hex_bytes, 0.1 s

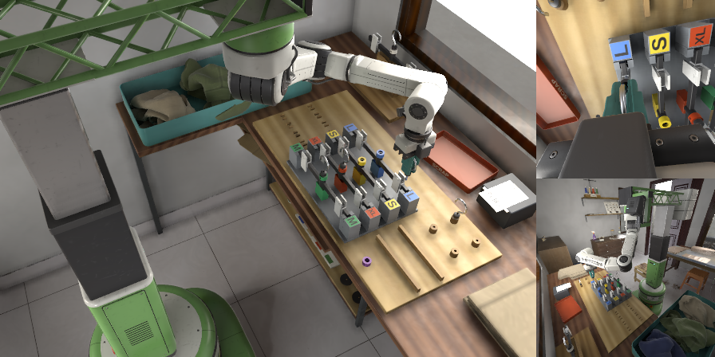R 365 1051 964, 2 100 -3, -90 1 -44, 8. Base. Camera 1223, -1 75 66, 100 2 0

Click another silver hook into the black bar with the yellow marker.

6F98807F0800800800FF9800800800
